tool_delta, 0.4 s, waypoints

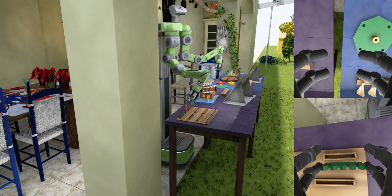R 366 563 1870, -43 90 8, 51 17 84, 73, tips 18 -44 147, 18 44 146, -18 46 146, -18 -46 147. L 841 448 2634, 0 100 0, 47 0 89, 46, tips 18 31 131, 18 -31 131, -18 -30 131, -18 31 131. Base. Camera 1447, -1 27 96, 100 4 0

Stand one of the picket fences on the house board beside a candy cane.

R488582430545486534501t500500500i500500500m500493501r500508500 L500502501500500500499t500500500i500500500m500500500r500500500 B500500500
